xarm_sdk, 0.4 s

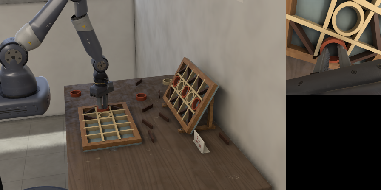R 412 30 33, 0 0 -100, -78 -63 0, 22. Base. Camera 283 -1470 755, 19 89 -41, 98 -22 -2
arm.set_servo_cartesian([412.2, 30.4, 32.8, 179.9, 0.2, -51.1])
arm.set_gripper_position(171)
base.move(0.0, 0.0, 0.0)

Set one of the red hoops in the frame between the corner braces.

arm.set_servo_cartesian([411.6, 30.0, 27.6, 180.1, 0.3, -94.5])
arm.set_gripper_position(200)
base.move(0.0, -0.1, 0.0)
